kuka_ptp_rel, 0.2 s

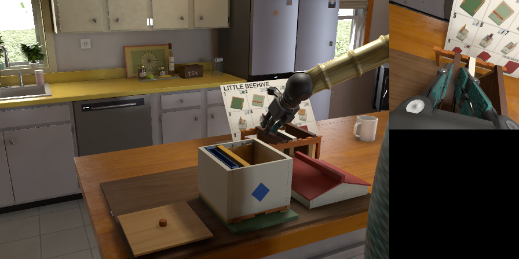R joints 119 39 47 105 59 47 84, 890 -205 160, 67 -1 -74, -1 -100 0, 18. Torso joints 771. Base. Camera -205 550 567, 88 -37 -30, -39 -92 -1

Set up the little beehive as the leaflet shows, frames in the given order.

PTP_REL {A1 1.15, A2 0.14, A3 0.10, A4 0.21, A5 1.40, A6 0.29, A7 -0.98}
GRIP(13.9)
